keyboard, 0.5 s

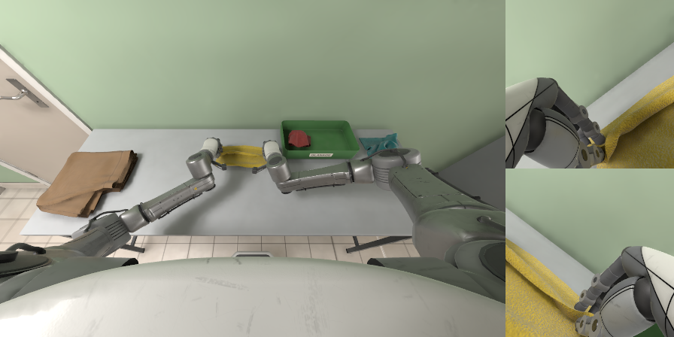R 66 664 507, -3 92 38, -6 -38 92, 3, tips 17 40 134, 26 58 136, 6 61 135, -11 58 132. L -168 663 523, 3 92 39, -6 39 -92, 2, tips 17 -42 134, 26 -58 136, 6 -62 136, -12 -58 132. Base. Head 0 57. Camera 1495, 0 84 54, 100 0 0

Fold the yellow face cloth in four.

R> r5 w5 k5 z39 thumb -2 -16 1 index -1 17 0 middle 0 11 0 ring 0 15 -2 L> r4 w6 k5 z47 thumb -3 22 0 index -1 -16 -1 middle 0 -11 0 ring 0 -15 -1
